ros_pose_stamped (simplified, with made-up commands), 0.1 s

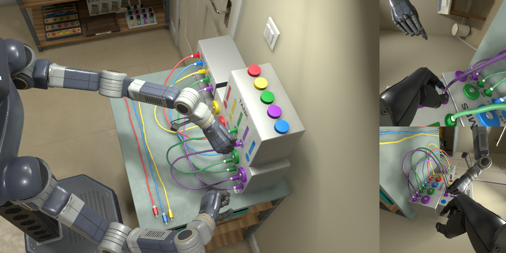R 608 -387 1121, 81 -5 -59, 6 100 0, 9, tips 15 30 124, 15 64 125, 6 44 74, -10 40 66, -21 39 59. L 701 -179 1087, 70 -1 -72, 2 100 0, 0, tips 16 -38 124, 16 -57 125, 7 -45 63, -11 -43 56, -22 -41 51. Base. Camera 331 -653 2194, 20 46 -87, 95 -30 6
right_pose: {position: {x: 0.6080, y: -0.3867, z: 1.1207}, orientation: {x: 0.027, y: 0.890, z: -0.014, w: 0.454}}
right_gripper: {position: 0.0090}
right_thumb: {thumb_x: 0.0148, thumb_y: 0.0297, thumb_z: 0.1242}
right_index: {index_x: 0.0152, index_y: 0.0636, index_z: 0.1251}
right_middle: {middle_x: 0.0063, middle_y: 0.0438, middle_z: 0.0744}
right_ring: {ring_x: -0.0096, ring_y: 0.0403, ring_z: 0.0655}
right_little: {little_x: -0.0212, little_y: 0.0393, little_z: 0.0592}
left_pose: {position: {x: 0.7015, y: -0.1794, z: 1.0869}, orientation: {x: 0.008, y: 0.927, z: -0.003, w: 0.375}}
left_gripper: {position: 0.0000}
left_thumb: {thumb_x: 0.0155, thumb_y: -0.0377, thumb_z: 0.1242}
left_index: {index_x: 0.0160, index_y: -0.0565, index_z: 0.1250}
left_middle: {middle_x: 0.0066, middle_y: -0.0452, middle_z: 0.0627}
left_ring: {ring_x: -0.0105, ring_y: -0.0428, ring_z: 0.0562}
left_little: {little_x: -0.0219, little_y: -0.0414, little_z: 0.0510}
base: {forward: 0.0000, left: 0.0000, turn_left: 0.000}

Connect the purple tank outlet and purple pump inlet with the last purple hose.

right_pose: {position: {x: 0.6088, y: -0.3868, z: 1.1201}, orientation: {x: 0.027, y: 0.891, z: -0.014, w: 0.454}}
right_gripper: {position: 0.0088}
right_thumb: {thumb_x: 0.0148, thumb_y: 0.0298, thumb_z: 0.1242}
right_index: {index_x: 0.0151, index_y: 0.0633, index_z: 0.1251}
right_middle: {middle_x: 0.0062, middle_y: 0.0439, middle_z: 0.0746}
right_ring: {ring_x: -0.0096, ring_y: 0.0402, ring_z: 0.0656}
right_little: {little_x: -0.0210, little_y: 0.0393, little_z: 0.0593}
left_pose: {position: {x: 0.7137, y: -0.1737, z: 1.0831}, orientation: {x: 0.007, y: 0.926, z: -0.001, w: 0.377}}
left_thumb: {thumb_x: 0.0185, thumb_y: -0.0657, thumb_z: 0.1112}
left_index: {index_x: 0.0210, index_y: -0.0305, index_z: 0.1120}
left_middle: {middle_x: 0.0066, middle_y: -0.0453, middle_z: 0.0632}
left_ring: {ring_x: -0.0102, ring_y: -0.0427, ring_z: 0.0562}
left_little: {little_x: -0.0214, little_y: -0.0413, little_z: 0.0516}
